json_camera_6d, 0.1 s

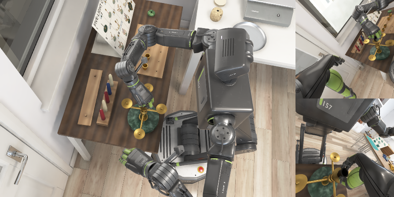R -14 15 1322, -3 42 91, 74 62 -27, 22, tips 15 29 124, 24 65 125, 6 66 125, -10 43 56, -22 42 51. L -28 237 1043, -5 40 91, 76 61 -23, 96, tips 15 12 123, 21 -106 124, 4 -106 125, -13 -107 122, -28 -104 102. Base. Camera 1448, 5 -41 -91
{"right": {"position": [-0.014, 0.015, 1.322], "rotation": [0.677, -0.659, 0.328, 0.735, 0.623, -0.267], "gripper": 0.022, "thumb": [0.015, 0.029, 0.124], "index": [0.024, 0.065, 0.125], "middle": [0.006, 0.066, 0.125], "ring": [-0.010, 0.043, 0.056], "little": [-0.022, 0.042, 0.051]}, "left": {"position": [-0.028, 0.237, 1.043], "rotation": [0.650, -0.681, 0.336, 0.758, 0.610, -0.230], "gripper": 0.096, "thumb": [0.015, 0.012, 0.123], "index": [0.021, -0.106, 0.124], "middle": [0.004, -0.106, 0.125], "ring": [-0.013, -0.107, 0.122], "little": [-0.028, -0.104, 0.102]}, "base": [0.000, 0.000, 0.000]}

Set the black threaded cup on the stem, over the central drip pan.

{"right": {"position": [-0.014, 0.016, 1.323], "rotation": [0.758, -0.579, 0.300, 0.650, 0.710, -0.272], "gripper": 0.008, "thumb": [0.016, 0.046, 0.119], "index": [0.022, 0.055, 0.123], "middle": [0.006, 0.057, 0.121], "ring": [-0.011, 0.042, 0.056], "little": [-0.022, 0.042, 0.051]}, "left": {"position": [-0.028, 0.236, 1.043], "rotation": [0.650, -0.681, 0.337, 0.758, 0.610, -0.230], "gripper": 0.096, "thumb": [0.015, 0.012, 0.123], "index": [0.021, -0.106, 0.124], "middle": [0.004, -0.106, 0.125], "ring": [-0.013, -0.107, 0.122], "little": [-0.028, -0.104, 0.102]}, "base": [0.000, 0.000, 0.000]}
